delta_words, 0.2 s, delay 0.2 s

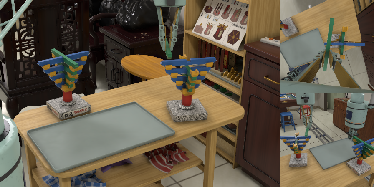R 106 579 1685, -2 100 -1, 100 2 5, 15. Base. Camera 923, 0 43 90, 100 1 0

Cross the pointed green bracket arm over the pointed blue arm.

R right 86 down 16 away 20 tipaway 1 ccw 7 tipright 1 close 15 B500500500
